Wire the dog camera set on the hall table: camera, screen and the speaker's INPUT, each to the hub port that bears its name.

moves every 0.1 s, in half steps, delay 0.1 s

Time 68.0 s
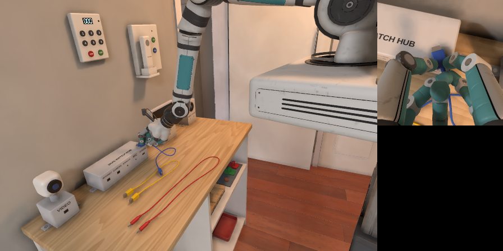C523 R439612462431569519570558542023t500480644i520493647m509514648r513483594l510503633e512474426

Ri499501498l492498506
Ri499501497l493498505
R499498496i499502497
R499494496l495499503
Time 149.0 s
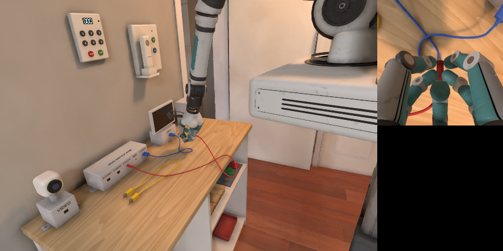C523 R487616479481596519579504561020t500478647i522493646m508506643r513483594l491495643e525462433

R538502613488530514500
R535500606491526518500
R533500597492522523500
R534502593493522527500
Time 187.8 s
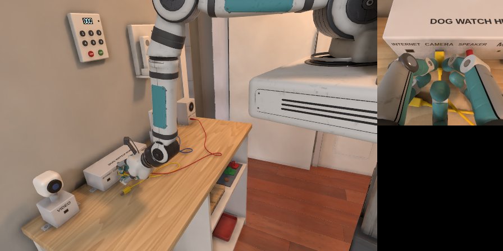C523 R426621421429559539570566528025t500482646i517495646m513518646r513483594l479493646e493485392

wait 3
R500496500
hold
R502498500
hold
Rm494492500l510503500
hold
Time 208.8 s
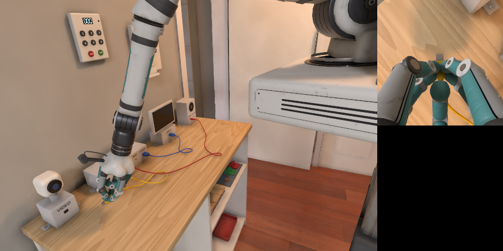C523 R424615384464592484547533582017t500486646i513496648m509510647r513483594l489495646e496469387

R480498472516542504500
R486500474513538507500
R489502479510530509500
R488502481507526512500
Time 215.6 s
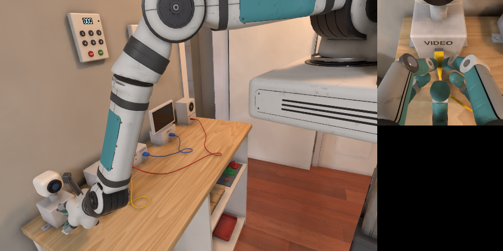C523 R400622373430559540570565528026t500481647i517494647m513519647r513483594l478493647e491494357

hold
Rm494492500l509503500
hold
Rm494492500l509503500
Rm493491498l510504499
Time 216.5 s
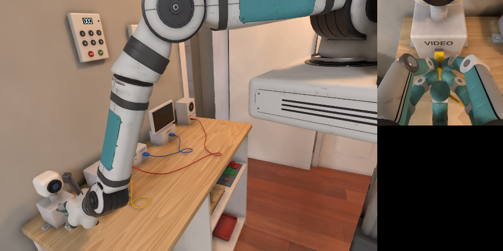C523 R400622373430559540570565528017t500482647i517494647m506508647r513483594l491496647e491494357

Rm494490494l512505493
Rm492488492l514506491
Rm490488490l514507490
Rm489487489l514509489
hold
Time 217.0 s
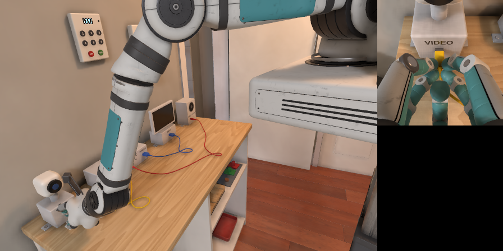C523 R400622373430559540570565528016t500482647i517494647m506506647r513483594l492496647e491494357

R497494503
R495494505500498500500
R492494506
R488496507m498498498l505503498
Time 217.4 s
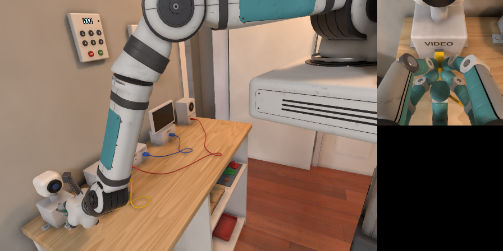C523 R399621373430559539570565529016t500482647i517494647m505506646r513483594l492497647e491494357

R485496509m497496497l507503496
R483496510m496493496l510503495
R485498511m495489494l514501493
R481496512m494485492l518500490
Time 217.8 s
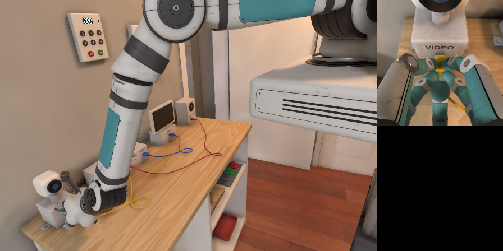C523 R398621374430560539571565529018t500482647i517494647m505509647r513483594l490500647e490494358

R478496515m494482489l521498488
R473494516501500504500
R468494519
R468496519m497494497l507500497
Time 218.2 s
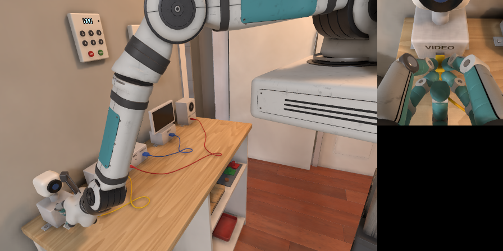C523 R397621374430560539571564529017t500482647i517494647m506508647r513483594l491498647e490495358

R470496519m495491496l509500495
Rm494487494l513500493
R483500512m496484494l517498491
R492500506m498482493l520496490
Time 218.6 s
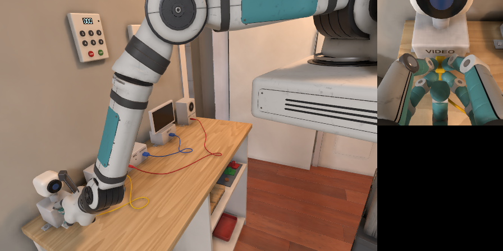C523 R397621375430560539571564529018t500482647i517494647m504510647r513483594l489499647e490495359

R497500503m498480491l521495490
R502498500
R500494502
R500492502t500502498m495503497l503508496
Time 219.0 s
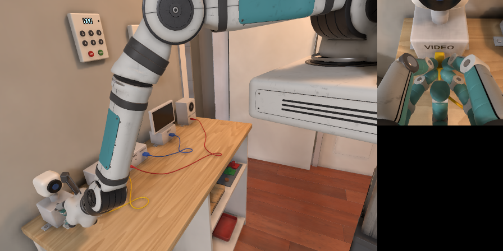C523 R398622374430559539570565529016t500481647i518494647m507504647r513483594l492493647e490495358

Rt500504497i499502498m493507498l504513494
Rt500506496i499502499m492511499l504516493
Rt500501500i500501500m490505496l508515491
Rt500498502i500499501m489497494l512511490
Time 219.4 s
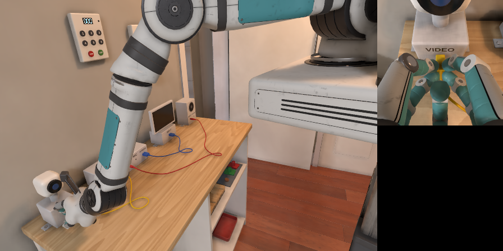C523 R397621374429558539570566529017t500484645i517495646m505511647r513483594l490500646e490494358

Rt500495502i502498500m499506498l497505497
Ri502499500m504510500l490500501
Rm505509500l490498501
Rm509507501l491494500
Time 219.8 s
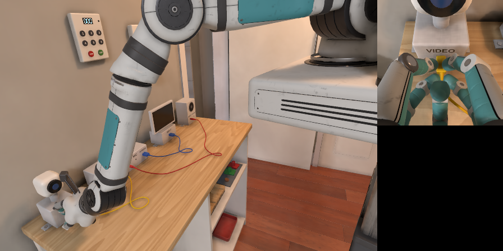C523 R397621374429558539570566529023t500481646i518494646m503518646r513483594l487504645e490495358

Rt500499501m506499501l492491501
Rm505496500l496493500
Rl499495501
Rm501497500l501497501
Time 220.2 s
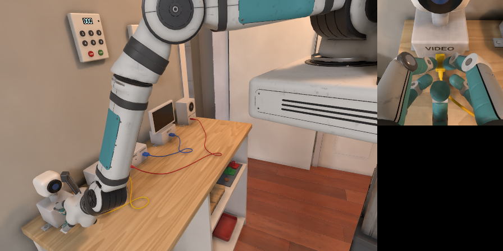C523 R398621374429558539570566529028t500480647i519494647m511522647r513483594l478496646e490495358

hold
R502498500m500499500
hold
hold
R514476495
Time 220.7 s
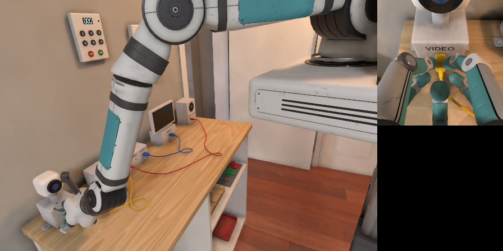C523 R397621374429559539570565529027t500479647i519494647m513519647r513483594l478493647e490495358

R525452490499500498500
R545436485493500486500
R566432482486500474500
R578424478482500466500
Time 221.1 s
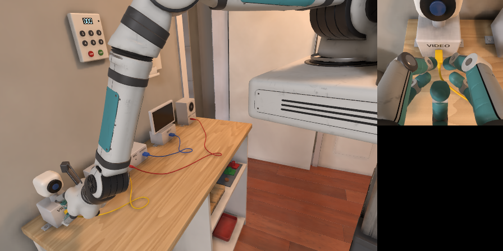C523 R405611371433565537574561527027t500479647i519494647m513519647r513483594l479493647e492483357

R582422477481500462500
R571432481482500466500
R557448486486500474500
R549456487489500479500
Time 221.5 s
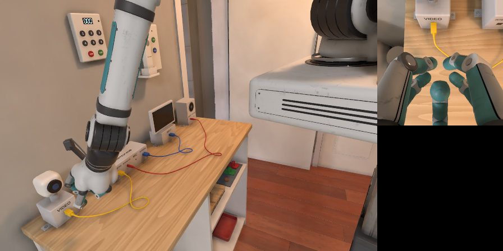C523 R421597366452583526587545520027t500479647i519494647m513519647r513483594l479493647e500457358

R542462488488500481500
R533470490491500485500
R518484494496500493500
hold
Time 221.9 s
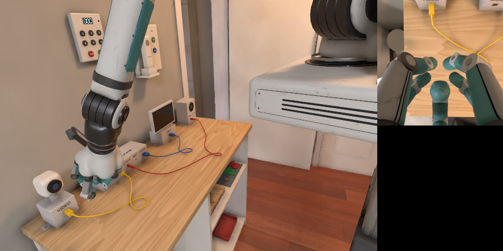C523 R429590364462590520592535517027t500479647i519494647m513519647r513483594l479493647e506447360

hold
hold
hold
hold
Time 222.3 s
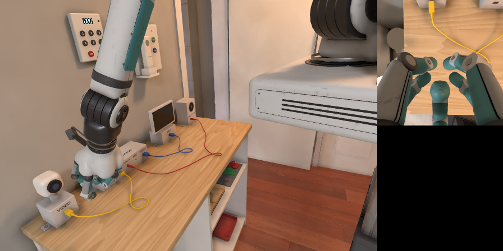C523 R429590364462590520592535517027t500479647i519494647m513519647r513483594l479493647e507447360

hold
hold
hold
hold
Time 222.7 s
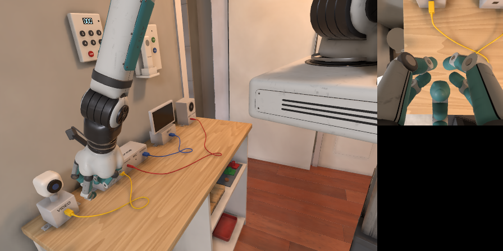C523 R429590364462590520592535517027t500479647i519494647m513519647r513483594l479493647e507447360

hold
hold
hold
hold
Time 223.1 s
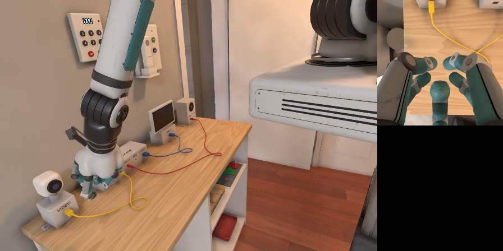C523 R429590364462590520592535517027t500479647i519494647m513519647r513483594l479493647e507447360

done
